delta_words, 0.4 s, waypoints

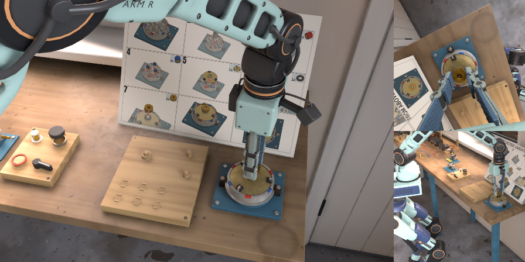R 100 563 480, 1 100 1, -37 1 -93, 29. Camera 1415, -1 71 71, 100 1 0

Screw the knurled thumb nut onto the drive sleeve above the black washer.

R down 3 cw 54 close 29
